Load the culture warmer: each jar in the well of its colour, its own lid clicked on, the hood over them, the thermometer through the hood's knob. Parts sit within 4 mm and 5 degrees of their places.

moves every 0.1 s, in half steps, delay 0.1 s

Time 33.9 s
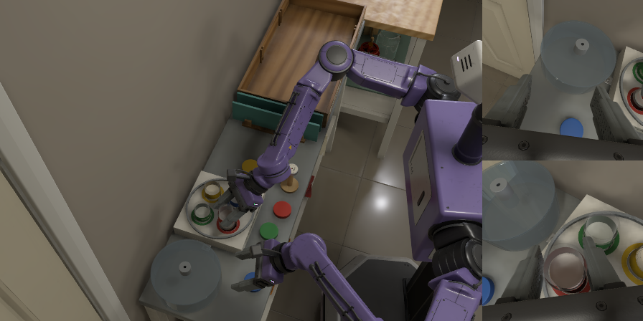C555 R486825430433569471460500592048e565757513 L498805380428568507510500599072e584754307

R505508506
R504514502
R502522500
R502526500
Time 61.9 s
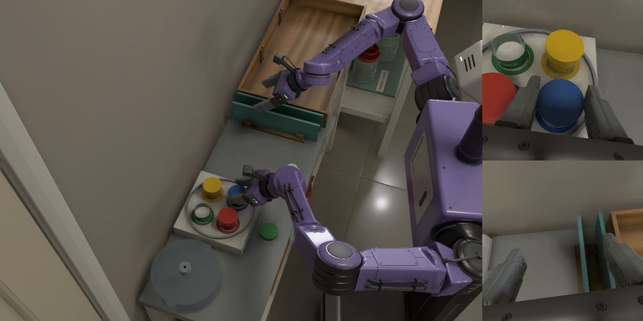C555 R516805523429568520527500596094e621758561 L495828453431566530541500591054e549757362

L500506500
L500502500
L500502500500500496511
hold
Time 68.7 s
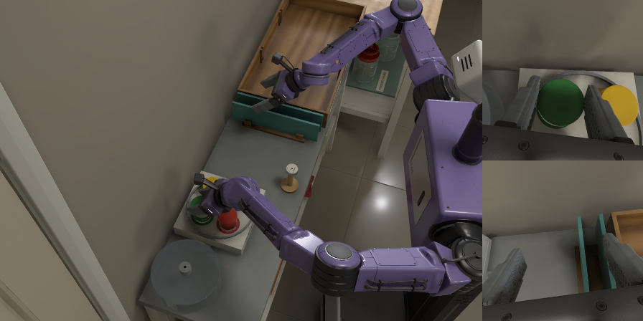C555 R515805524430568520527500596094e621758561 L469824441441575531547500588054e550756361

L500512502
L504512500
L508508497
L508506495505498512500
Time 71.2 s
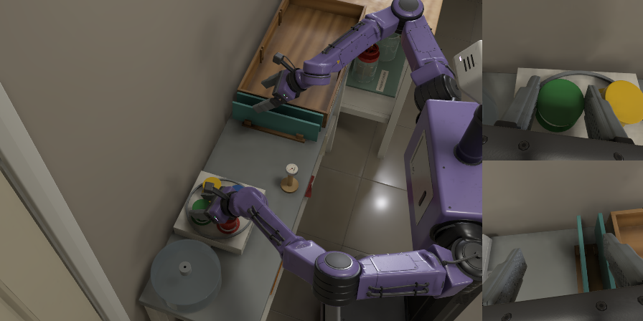C555 R515805524429568520527500596094e621758561 L470828441433565536547500588054e549760357

hold
L500502500500500498500
hold
hold
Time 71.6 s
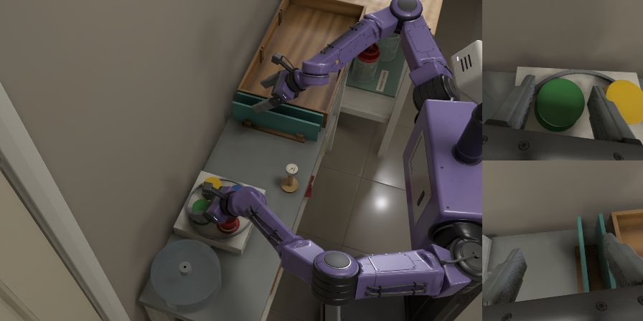C555 R515805524430568520527500596094e621758561 L470829441434566535547500588065e549759357

hold
L508484495
L515470486
L516462462500498500500
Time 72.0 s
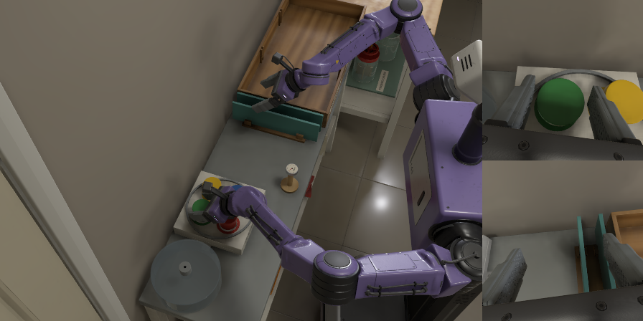C555 R515805524430568520527500596094e621758561 L470828441434566535547500588065e550759357

L514464434500496502500
L504472399500492502500
L495480374500490502495
L490488358500488502500
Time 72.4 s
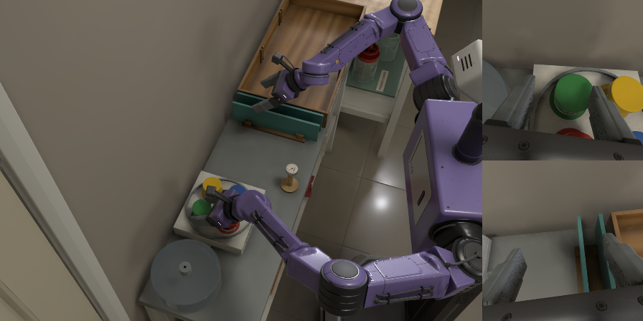C555 R515805524430568520527500596094e621758561 L473822432433566534545500589065e552754348

L488492355502486502500
L486496357502486502500
L486496363502488502500
L489498387500492500500
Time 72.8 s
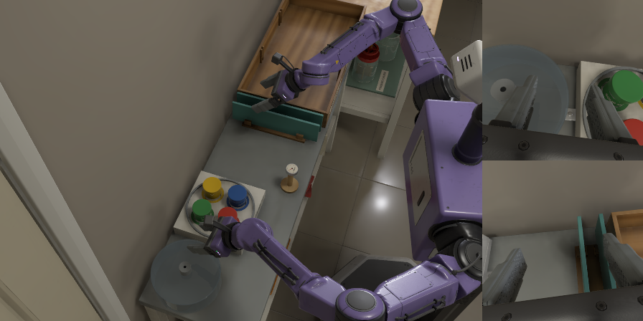C555 R515805524430568520527500596094e621758561 L471820409430565530539500592060e559753333

L491498414500494500500
L495500448
hold
hold
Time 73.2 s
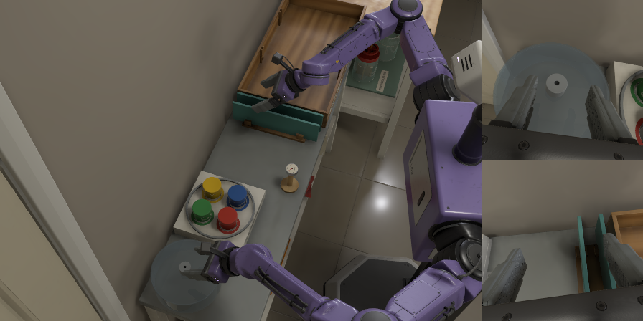C555 R515805524430568520527500596094e621758561 L469820393428564527535499594060e565754324

hold
hold
L490510503
L481522508
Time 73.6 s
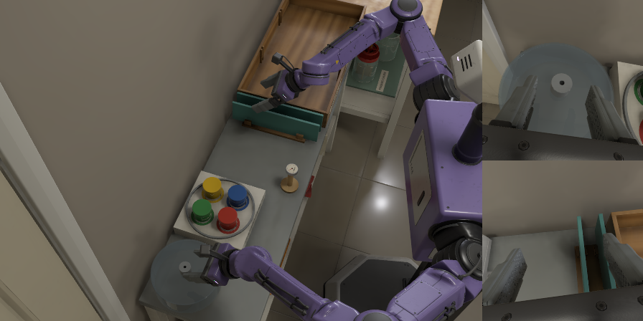C555 R515805524430568520527500596094e621758561 L469820392428564527535500594060e565754324

L469538513
L459548516
L459548514
L467542513
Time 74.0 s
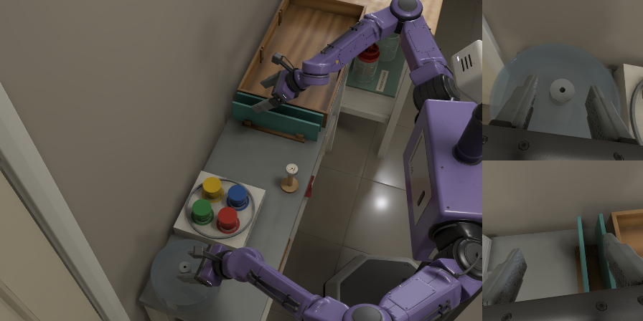C555 R515805524430568520527500596094e621758561 L464826394428565527535500594060e562756327

L481526508
hold
hold
hold
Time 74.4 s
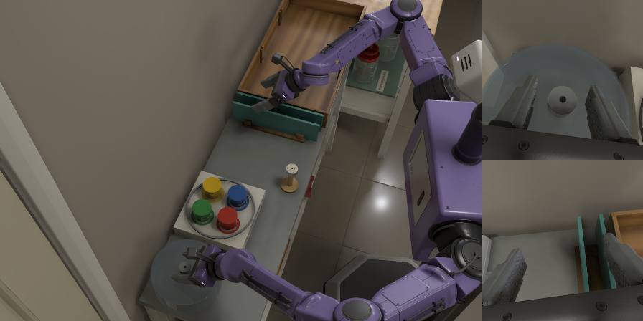C555 R515805524430568520527500596094e621758561 L460831395428564527535500594060e558760332

hold
L500500500500500500460
L500500500500500500460
L500500500500500500460
L500500500500500500490
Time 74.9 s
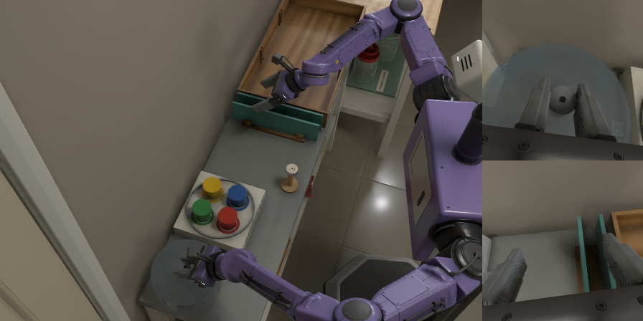C555 R515805524430568520527500596094e621758561 L460831395428564527535500594031e558760332

L500490500500500500490
L500472500500500500490
L502440504
L507406513
L515386529
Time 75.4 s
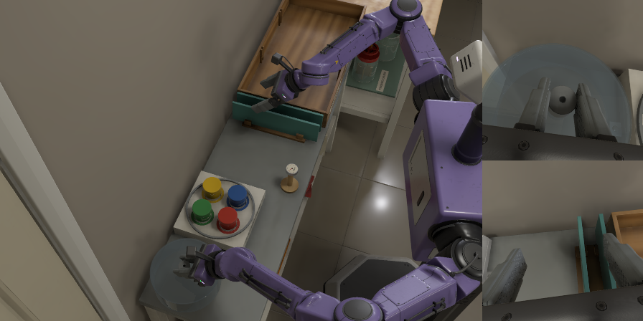C555 R515805524430568520527500596094e621758561 L460827395428565527534500594031e559758331

L523384548
L531400573
L538422595
L547448612
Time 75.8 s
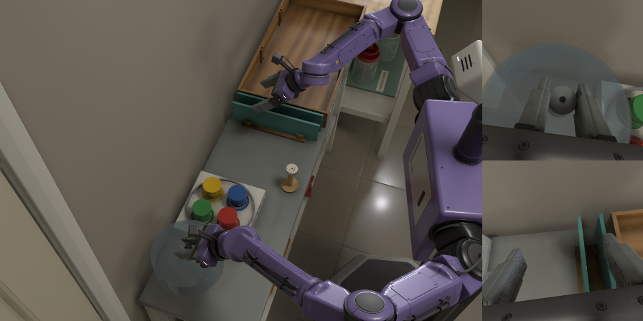C555 R515805524430568520527500596094e621758561 L463809401428565527534500594031e561748332

L553470625
L557486633
L560500637
L557508633
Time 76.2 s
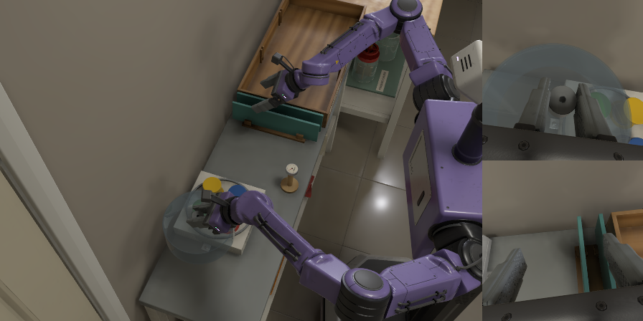C555 R515805524430568520527500596094e621758561 L471803421428565526534500594031e558743342

L555518627
L545530604
L533546571
L520558538
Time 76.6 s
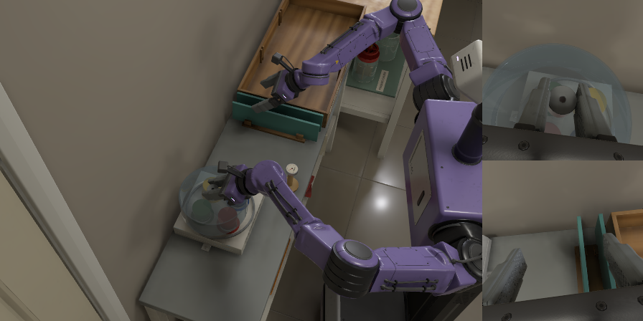C555 R515805524430568520527500596094e621758561 L480806442428565526534500594031e554742356

L510562515
L504552504
L502532500
hold
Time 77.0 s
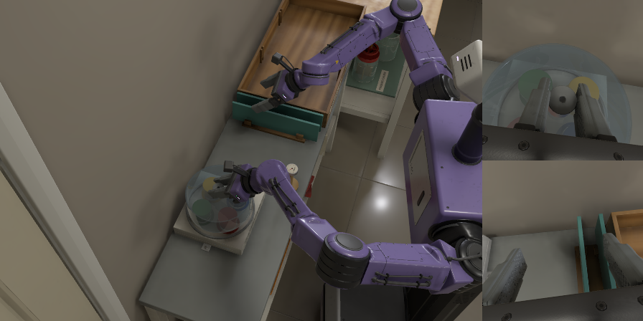C555 R515805524430568520527500596094e621758561 L482815447428564526534500594031e552747361

hold
hold
hold
L500500500
L500502500
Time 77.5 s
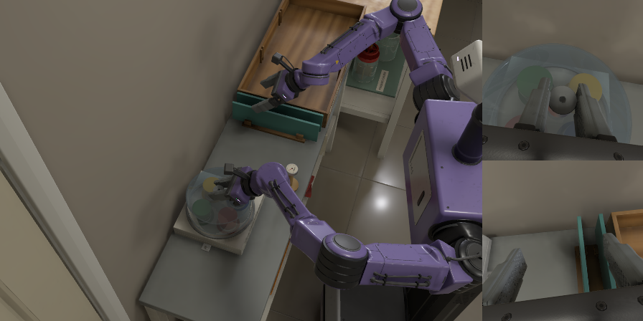C555 R515805524430568520527500596094e621758561 L482817447428564527535500594031e551748361

L502506502
L502508500
L502510500
L500510500
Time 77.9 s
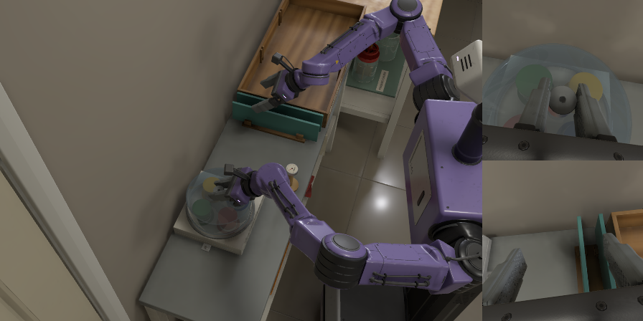C555 R515805524430568520527500596094e621758561 L482818447428564527535500594031e551748362

L500510500
L500510500
hold
L502504500
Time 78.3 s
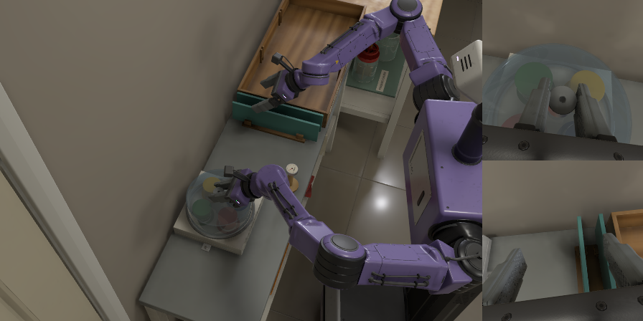C555 R515805524430568520527500596094e621758561 L482820447428564527535500594031e551749362

hold
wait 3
L500502500500500500516
hold
hold
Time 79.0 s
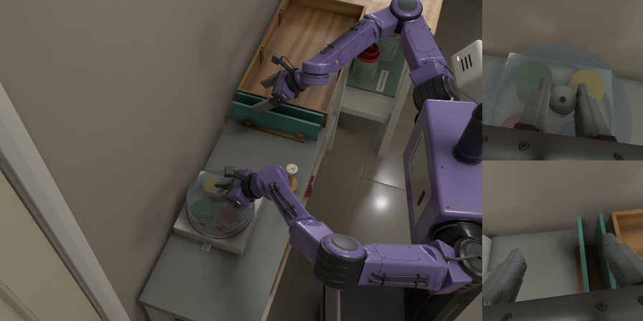C555 R515805524430568520527500596094e621758561 L482821447428564527535500594033e551750362

hold
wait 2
L510486495
L521472494
L544464502500506500500
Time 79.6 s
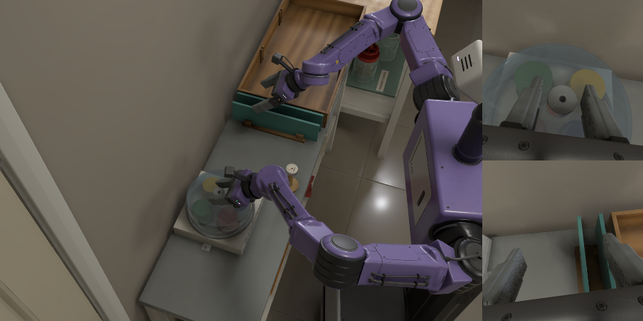C555 R515805524430568520527500596094e621758561 L482821447428564527535500594048e551749362

L570468513500512500500
L599480528500522498500
L621490542498528498514
L632498551498534498500
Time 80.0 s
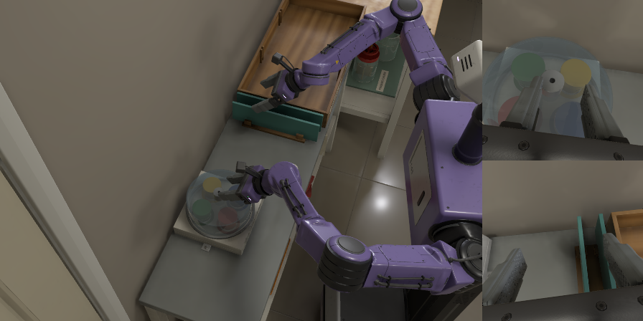C555 R515805524430568520527500596094e621758561 L492815448430564531540500592048e553745359

L638504555498538498500e506480503
L640508556500540498500
L640510556500540498500
L638510555500536498500
